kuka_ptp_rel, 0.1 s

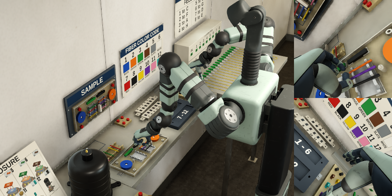R joints 160 63 30 135 58 10 -29, 428 -291 178, 0 1 -100, 100 0 0, 81, tips 13 -10 103, 18 89 104, 3 90 105, -11 90 102. L joints 129 -7 18 127 35 30 39, 461 169 35, 6 3 -100, -95 -29 -6, 0, tips 14 -30 90, 15 -49 92, 6 -36 61, -8 -34 55. Torso joints 793. Base. Camera -364 1410 1194, 46 -72 -52, -85 -52 -2

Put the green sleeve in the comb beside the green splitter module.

R: PTP_REL {A1 0.03, A2 -0.03, A3 0.02, A4 0.08, A5 0.03, A6 0.01, A7 0.10}
L: PTP_REL {A1 -1.52, A2 -1.39, A3 -0.20, A4 -4.12, A5 3.71, A6 -5.79, A7 5.34}
